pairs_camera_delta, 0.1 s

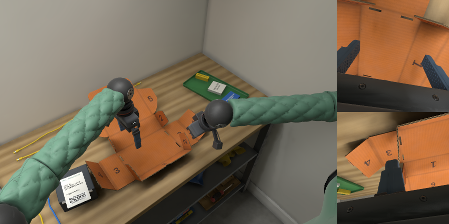R 96 77 1028, -28 35 89, -81 42 -42, 0. L -143 90 1021, 6 76 65, -59 -50 64, 108. Base. Camera 920, 1 -70 -72

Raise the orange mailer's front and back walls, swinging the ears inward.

R: position x=-33 y=+32 z=-28 rotation rx=-1.0 ry=+0.5 rz=-0.5 grip=+1 | L: position x=-18 y=-10 z=+1 rotation rx=-2.0 ry=+0.9 rz=-0.9 | base forward=+0 left=+0 turn_left=+0.0
